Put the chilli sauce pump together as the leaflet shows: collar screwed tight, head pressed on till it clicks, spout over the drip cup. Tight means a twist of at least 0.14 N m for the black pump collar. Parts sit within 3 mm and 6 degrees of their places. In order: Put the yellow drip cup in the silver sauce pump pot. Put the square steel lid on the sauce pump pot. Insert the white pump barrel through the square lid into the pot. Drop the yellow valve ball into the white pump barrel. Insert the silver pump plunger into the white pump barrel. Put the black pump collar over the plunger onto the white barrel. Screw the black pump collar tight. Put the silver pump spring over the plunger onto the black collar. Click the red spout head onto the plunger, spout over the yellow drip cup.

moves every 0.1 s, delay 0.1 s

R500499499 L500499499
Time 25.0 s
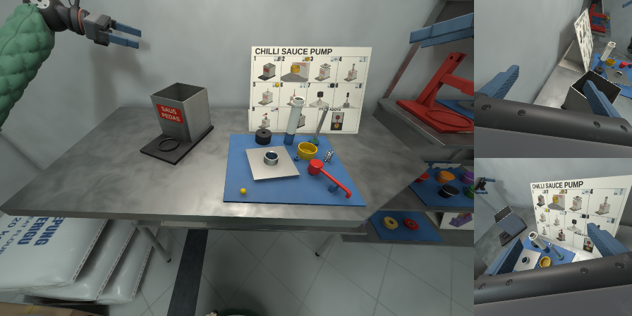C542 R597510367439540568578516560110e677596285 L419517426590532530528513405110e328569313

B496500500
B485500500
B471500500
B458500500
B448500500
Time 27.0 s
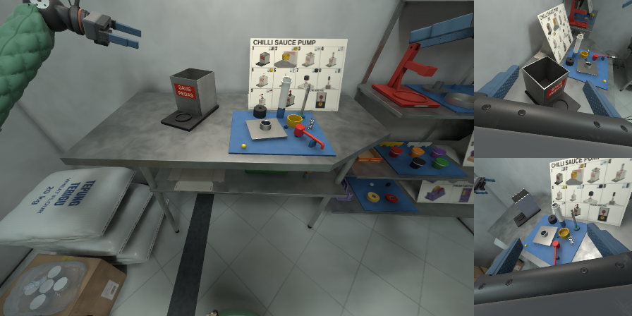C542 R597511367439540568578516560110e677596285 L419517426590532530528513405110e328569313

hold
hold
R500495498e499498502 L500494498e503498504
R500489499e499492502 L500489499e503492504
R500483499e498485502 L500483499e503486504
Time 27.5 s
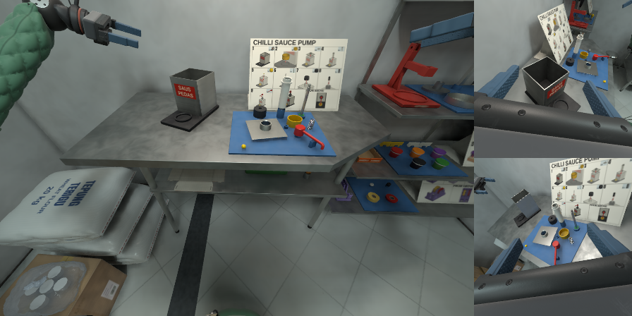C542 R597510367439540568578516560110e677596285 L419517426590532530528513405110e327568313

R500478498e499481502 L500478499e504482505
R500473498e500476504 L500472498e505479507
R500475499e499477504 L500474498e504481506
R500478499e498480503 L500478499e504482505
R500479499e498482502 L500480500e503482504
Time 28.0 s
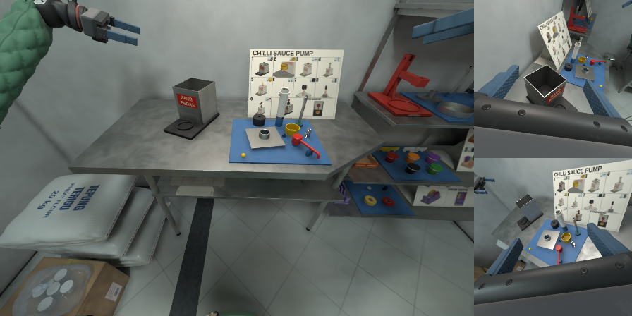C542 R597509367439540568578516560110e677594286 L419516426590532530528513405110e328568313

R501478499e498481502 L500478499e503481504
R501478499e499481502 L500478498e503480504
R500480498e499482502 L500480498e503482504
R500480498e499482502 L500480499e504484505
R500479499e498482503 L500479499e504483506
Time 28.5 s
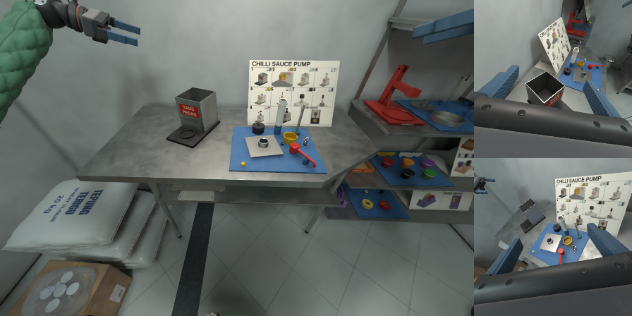C542 R597509367439540568578516560110e677594286 L419515426590532530528513405110e328568313

R500479499e498482503 L500479499e504482505
R500481499e498483502 L500480499e503483504
R500481498e498483501 L500481498e503483504
R500479498e498481502 L500479498e504482505
R500479499e498481502 L500478499e504481505
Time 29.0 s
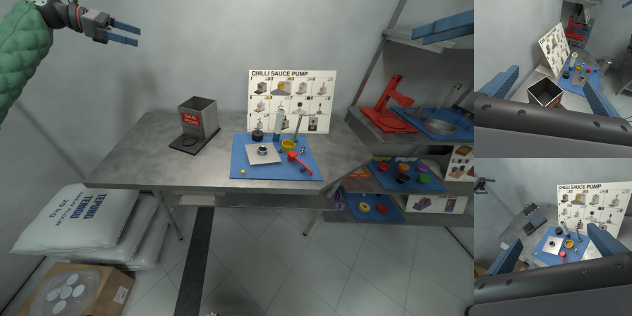C542 R597509367439540568578516560110e677595285 L419516426590532530528513405110e328568313

R500484499e497487500 L500484499e503483503
R500490499 L500490499e503491503
R500496498 Le503498504
hold
hold
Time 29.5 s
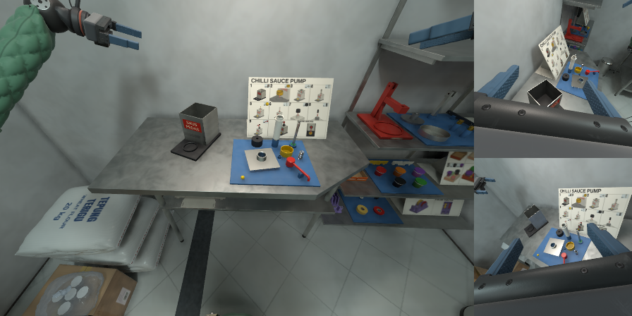C542 R597511367439540568578516560110e677596285 L419518426590532530528513405110e327569312

hold
hold
R488493500499502498496
R475488504497504495488 L500498498
R465490508496506493500e494469536
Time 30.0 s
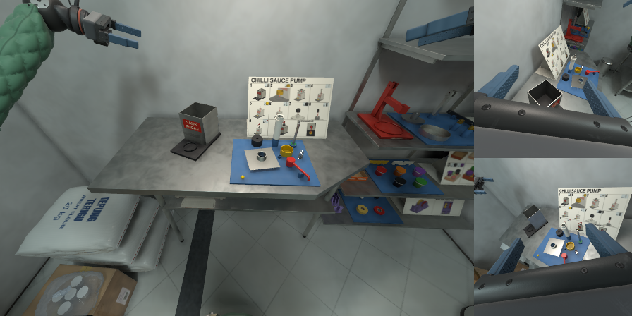C542 R592508368442544569580515558098e678589288 L419517426590532530528513405110e327569312

R460497511495507492494e483475548
R457509515495507492500e481481545
R461524516495507492495e481489535
R469537515495507494500
R477543515495506495497
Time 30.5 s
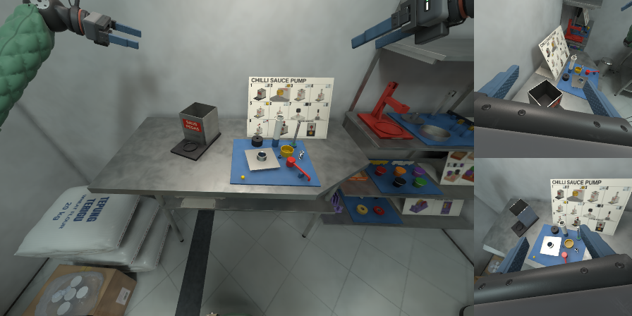C542 R572518376459558571589508545087e671581307 L419518426590532530528513405110e328569312

R483549515496504495500
R488551515497504496500
R491553514497504497500
R492553514497503497496
R494553513498503498500
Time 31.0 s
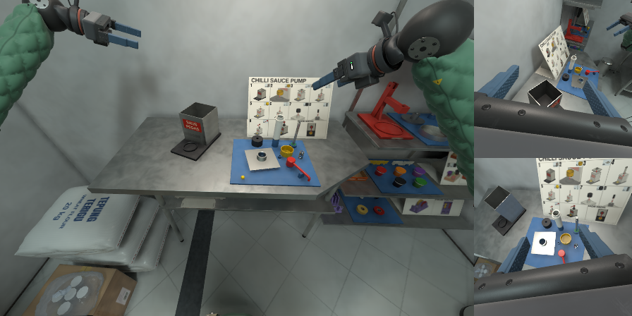C542 R564546385469565569592504538080e668591306 L419517425590532530528513405110e327569312

R495552512498503498500
R496553512498503498500
R497553513498502498496
R497552513498502498500
R496553513498503498500
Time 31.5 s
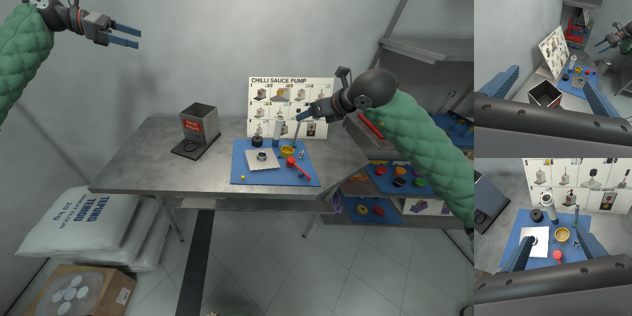C542 R561575393475569568594502534076e666604299 L419517425590532530528513405110e327569312

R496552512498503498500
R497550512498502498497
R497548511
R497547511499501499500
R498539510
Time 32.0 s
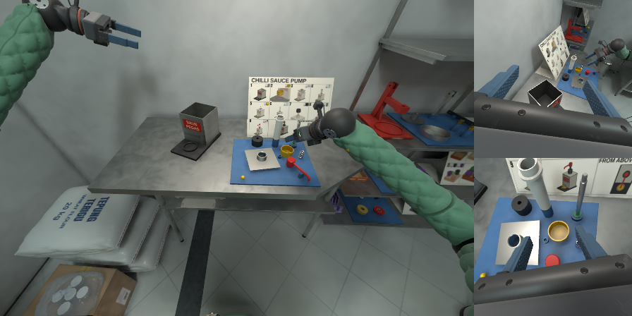C542 R559603400479572566595500530073e662615294 L419517425590532530528513405110e328569312

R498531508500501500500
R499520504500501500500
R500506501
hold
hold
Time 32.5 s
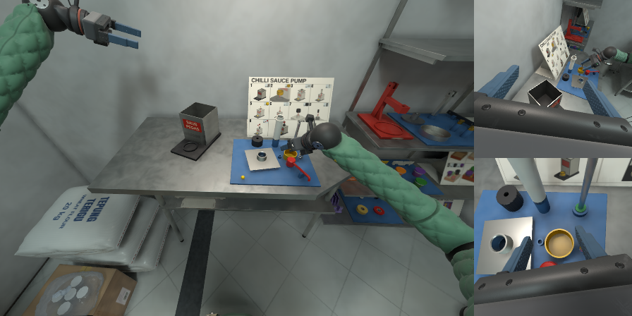C542 R558613402480572566596500529073e661619292 L419517425590532530528513405110e328569312

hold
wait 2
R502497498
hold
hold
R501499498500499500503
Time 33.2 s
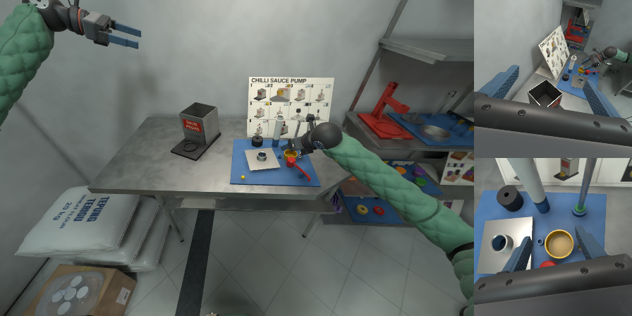C542 R558612402480572566596500529073e661619292 L419517425590532530528513405110e328569312

R502499497497496499500
R504498495494491498505
R506498494492488497500
R507500493490486496500
R505503494490485495500
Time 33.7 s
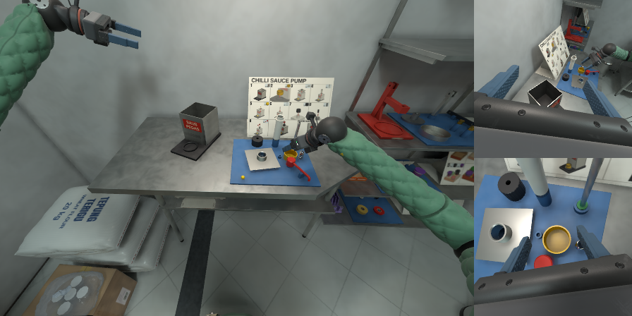C542 R560613400473580554589500545078e664613293 L419517425590532530528513405110e328569312

R504506496491486495500
R501513500493491496500
R498518505497496498503
R496519506499498499500
R496516505
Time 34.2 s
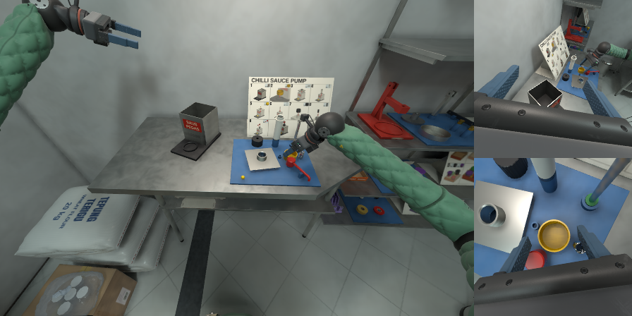C542 R560620401471587541581499558081e663612296 L419518425590532530528513405110e328569312

R498508503
R500502500
R501499499
hold
hold
hold
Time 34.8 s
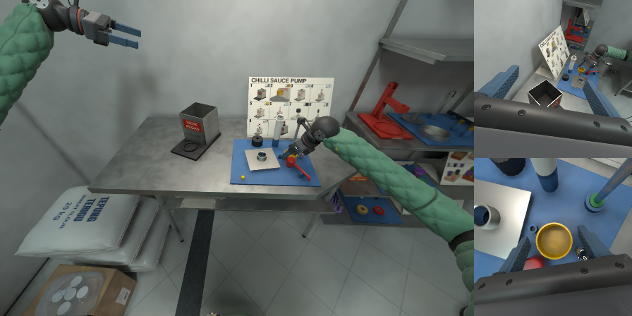C542 R559623402471587541581499558081e662613297 L419517425590532530528513405110e328569312

R501499499500500501460
R501499499500500501460
R501499499500500500460
R501498499500500500460
R501498499500500500460
R501499499500500500490
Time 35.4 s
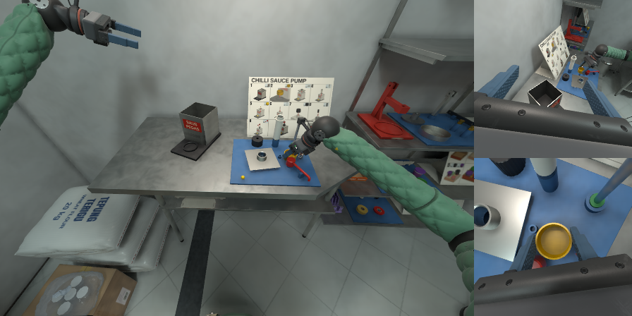C542 R559623402471587541581500558057e662613297 L419517425590532530528513405110e328569312

R501492499500500500490
R501480499500500500490
R500467499
R498457499
R494451499500501500500
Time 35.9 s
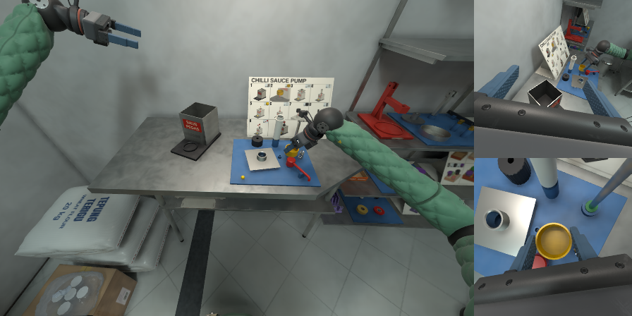C542 R558611402471587541581500558057e662609301 L419517425590532530528513405110e327569312

R489446499500502500500
R481447500500502500500
R474451500500503500500
R466456500500504500500
R460462500500504500500
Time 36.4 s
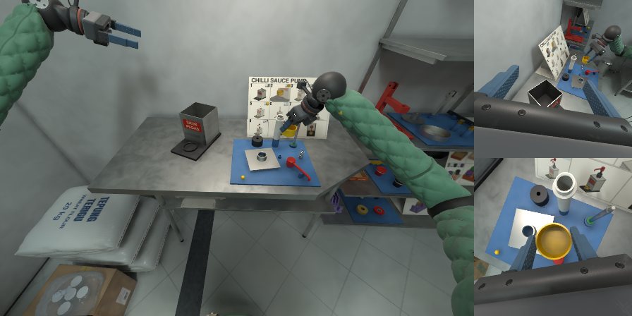C542 R547584402474587542584500554057e652601320 L419518425590532530528513405110e328569311

R455466501501505500500
R453469501501506501500e462481542
R452474501500506501500e467470539
R451476502500505500500e471460537
R450480502500505500500e466464535
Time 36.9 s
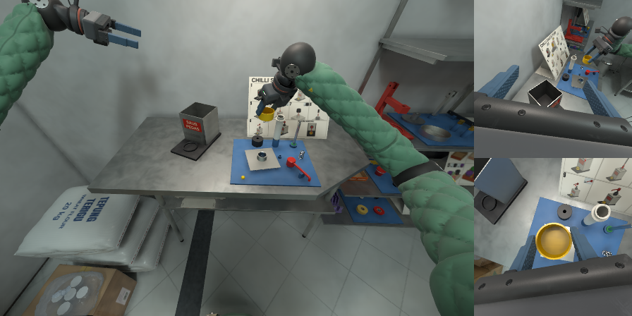C542 R521570404478587545589499545057e634587342 L419518425590532530528513405110e328569311

R447483503500506501500e464464533
R446487504501506501500e457471531
R447490504501506500500e457472528
R447496505500506501500e455473525
R447499506500506501500e453482522
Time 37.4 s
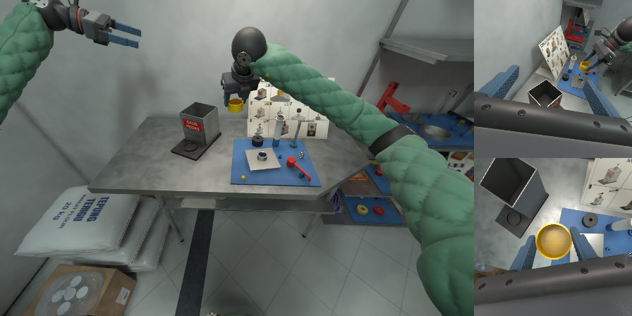C542 R492564406483587547594499534057e613569357 L420517425590532530528513405110e328568311

R447504506500506501500
R447508506501506500500
R448511507501506500500
R449514508501506500500
R452517508500506501500
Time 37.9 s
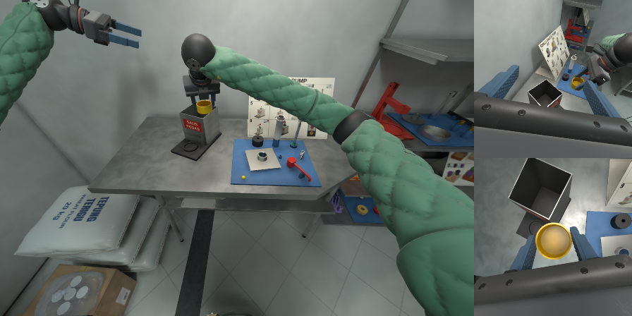C542 R463570411489587549597499523057e585566366 L420518425590532530528513405110e329568311

R452519507500506501500
R458518507501505500500
R466515505501504500500
R480509503
R493503501500501501500
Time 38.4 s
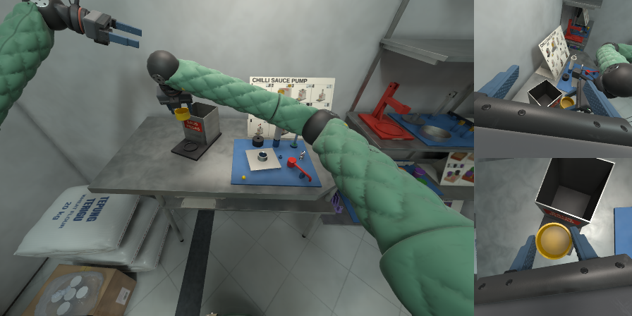C542 R442579414494587550599499514057e566568367 L420518425590532530528513405110e329568311

hold
R502498499
hold
R500506500
R502520502
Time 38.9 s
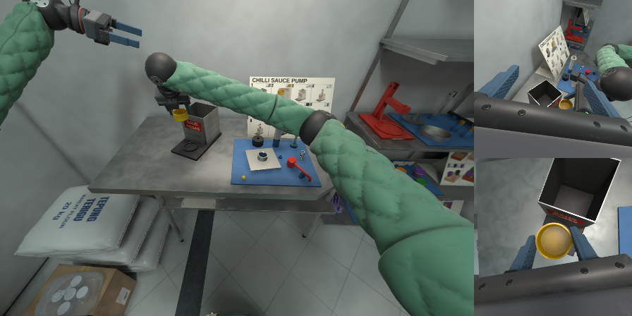C542 R442580415493587550599500514057e565568367 L420517425590532530528513405110e329568311

R503533504
R504542506
R504546506
R504546505
R502543503e498528493
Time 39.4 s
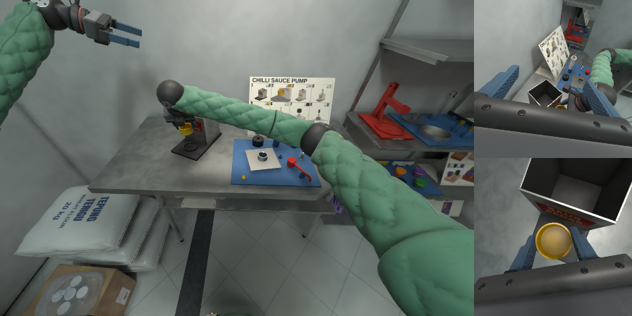C542 R443603418493587549599500514057e568580365 L420517425590532530528513405110e329568311

R501539500
R501531499
R502519499
R502513499
R501510499
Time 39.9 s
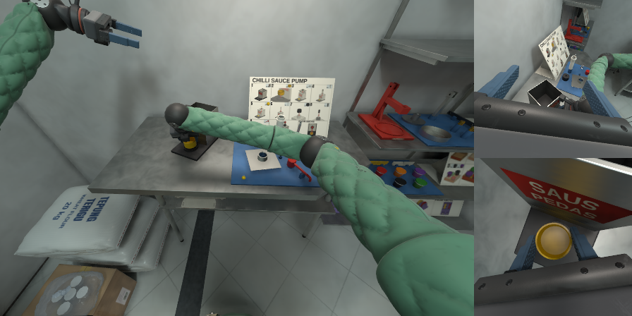C542 R444619419493587550599500514057e570589363 L420518425590532530528513405110e329568311

R500507499
hold
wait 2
R501499499500500500514
R501499499500500500511
hold
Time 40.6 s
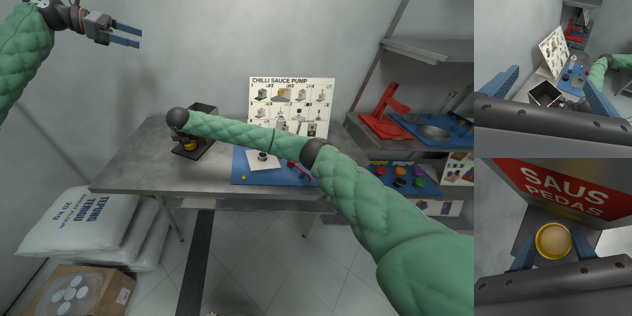C542 R443621419493587550599500514057e569590362 L420518425590532530528513405110e329568311

hold
hold
hold
R502492494
R504482486
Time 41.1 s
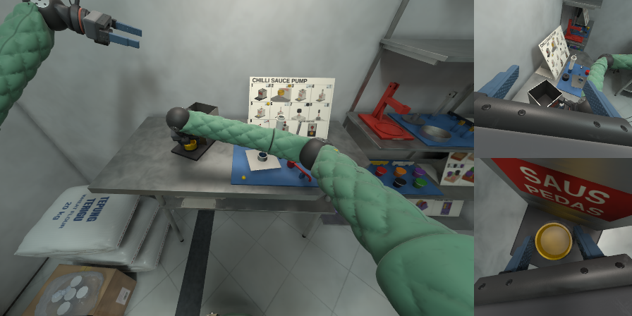C542 R444620418493587549599500514068e570590362 L420518425590532530528513405110e329568311

R514478480502500500500
R530483477503501500500
R544491478504502501500
R550499482504502501500
R552504485504502500500
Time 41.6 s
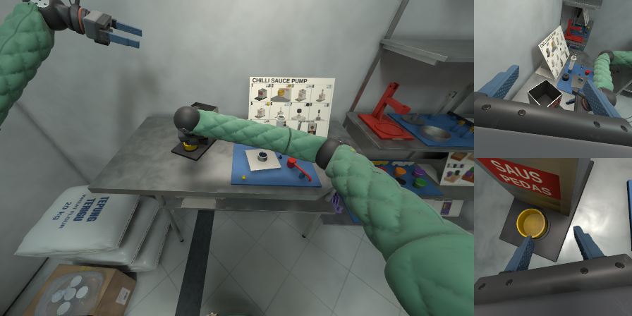C542 R460614408493583555599500512068e587590360 L420517425590532530528513405110e329568311

R554505485505502500500
R553503485505502500500
R554501485505502500500
R554499485505502500500
R553498486504502500500
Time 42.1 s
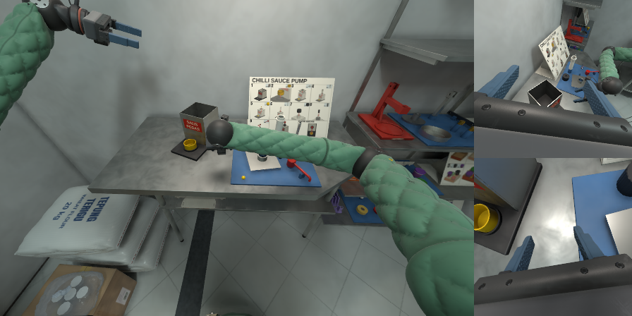C542 R489616400495578563600500509068e615592350 L420518425590532530528513405110e328569311

R554496487504503500503e548496477
R554495486505503501500
R552493487505502500500
R554492487505502500500
R548492489505502500500e541492470
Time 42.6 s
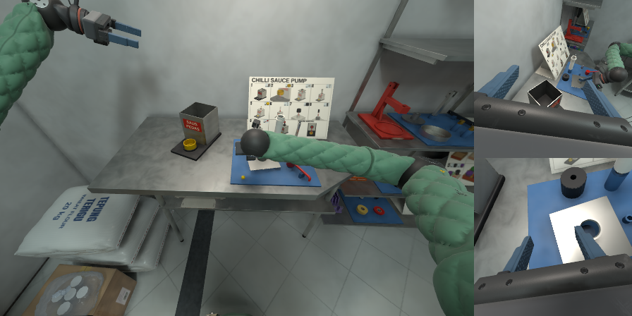C542 R517613394497572570600500504071e642590335 L419517425590532530528513405110e328569311

R537495491503502500500
R523497495502501500500
R510499497
hold
hold
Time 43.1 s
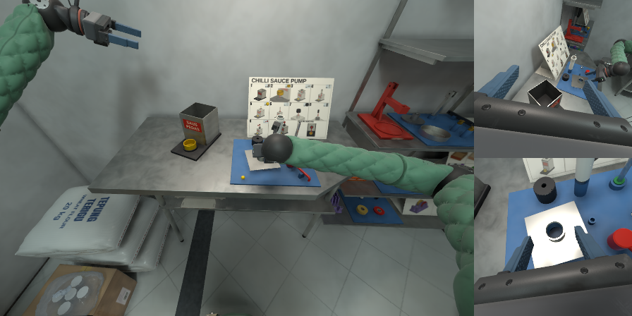C542 R527612391498569572600500503071e651588327 L419518425590532530528513405110e328569312

hold
R502507505
R502516511
R501519513
R500516512
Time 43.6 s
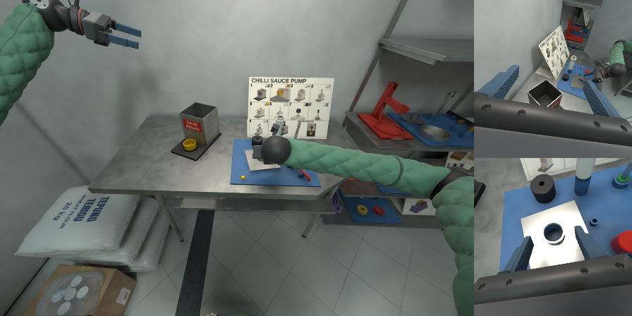C542 R528618396498569572600500503071e651590327 L419518425590532530528513405110e328569312

R500514509
R501512507e496504502
R501506503
hold
hold
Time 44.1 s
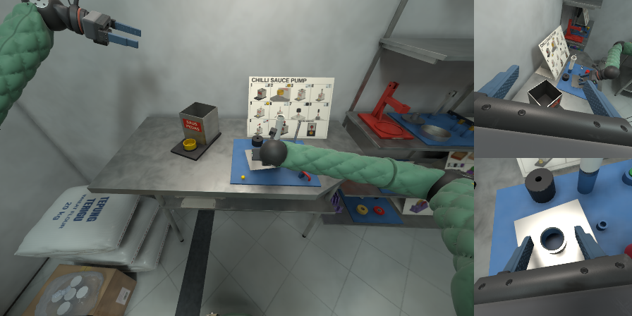C542 R528623399498569572600500503071e650591326 L419517425590532530528513405110e328569312

hold
R501499499500500500460
R501499499500500500460
R501499499500500500460
R500499499500500500460
R500499499500500500490
R501499499500500500490
R501492499500500500490
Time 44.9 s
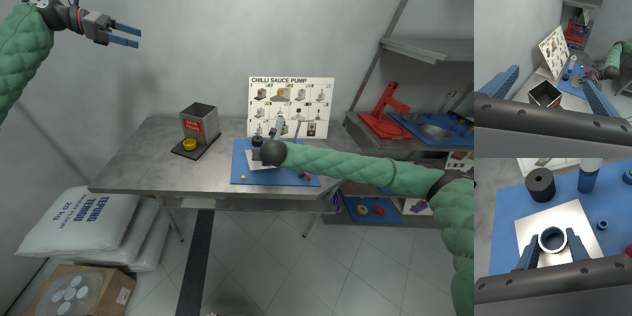C542 R527623399498569572600500503043e650592326 L419517425590532530528513405110e328569312

R501481499
R499468500
R496460501501498500500
R489456506501495500500e493478515
R480454512500491500500
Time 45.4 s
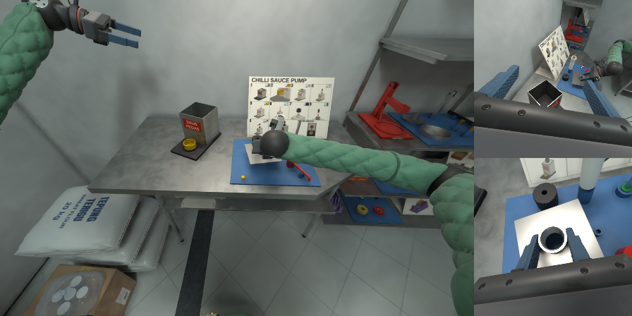C542 R526610400497569572600500505043e649584330 L419517425590532530528513405110e328568311

R472456518500487500500
R466463521500484500500
R464467523501483501500
R462468523501483501500e477485521
R461471523501482500500e476485521
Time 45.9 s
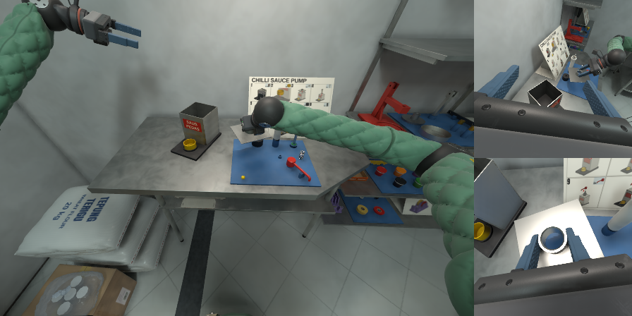C542 R509590411478570568595500531043e639574341 L419518425590532530528513405110e328568311

R461474523501482500500e473487521
R460478523501482501500e472490520
R461481522500482501500e471493519
R461483522500482501500e468495519
R462487521501482501500e467497518
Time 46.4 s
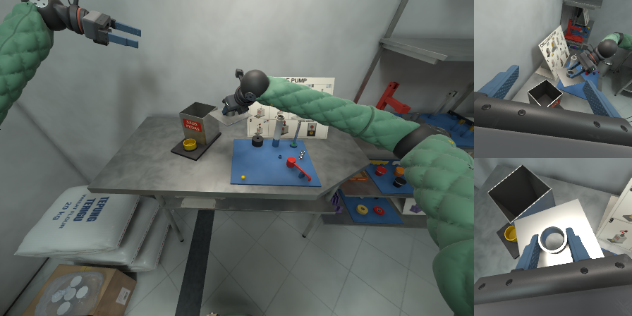C542 R487579423456570557579500561043e625567351 L419517425590532530528513405110e328568311

R462491520501482500500
R462493520501482500500
R467497518501485501500
R474502514500488501500
R485504508500492500500
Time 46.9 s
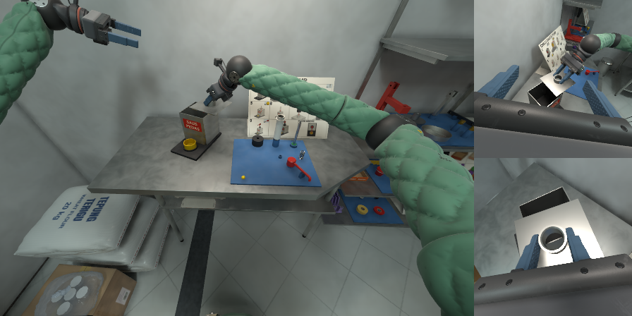C542 R467576434441569541557500582043e610566359 L420517425590532530528513405110e328568311

R494501503
hold
hold
hold
R493500503
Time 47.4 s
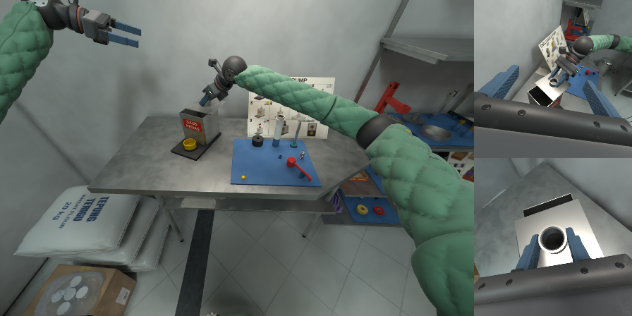C542 R464577436439570538552500585043e608567359 L420517425590532530528513405110e328568311

R485502508
R480502510
R482502511
R486503508501501501500
R491505505
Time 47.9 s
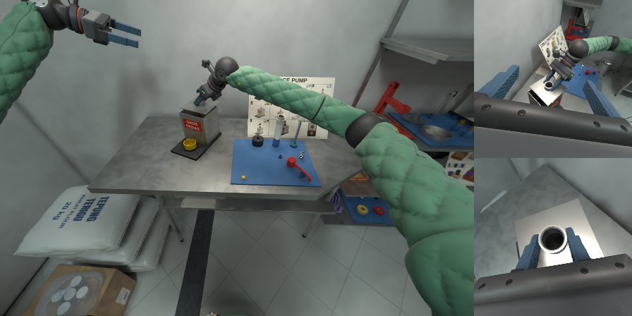C542 R455580441439570538552500585043e598568362 L420517425590532530528513405110e329568311

R497507501
R501507499
R501507498
R501507498
R501504499
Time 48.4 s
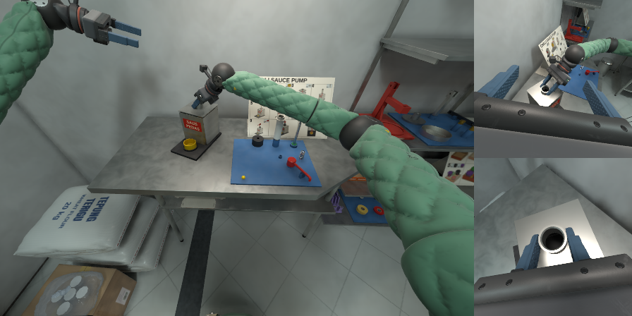C542 R453585442439569538553500585043e597570362 L420517425590532530528513405110e328568311

hold
hold
R501500499500500500518
hold
hold
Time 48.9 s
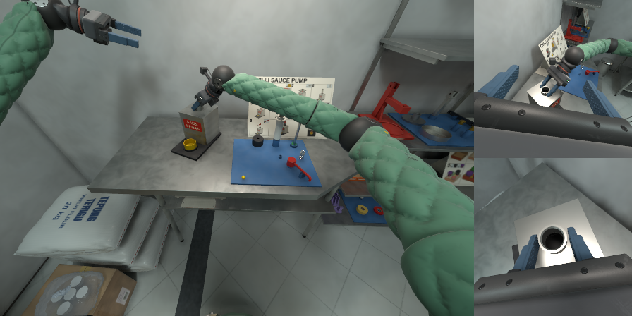C542 R453586442439569538553500585061e597571362 L420517425590532530528513405110e328568311

hold
R506493495
R516484490
R530481487500503500500
R544484486500507500500
